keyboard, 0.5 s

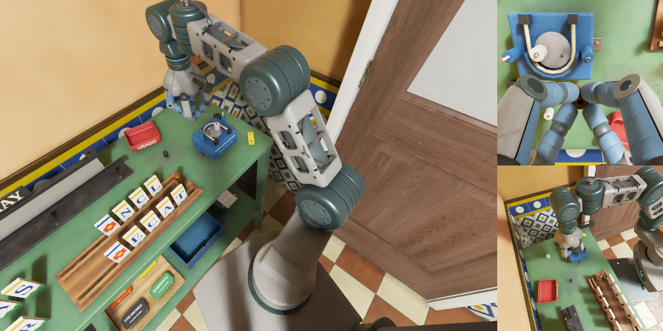R -172 490 550, 0 100 0, -100 0 -9, 13, tips 0 -15 157, 15 0 157, 0 17 156, -17 0 157. Base. Camera 636, 0 81 59, 100 0 0

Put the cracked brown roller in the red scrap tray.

> a116 f21 w16 x13
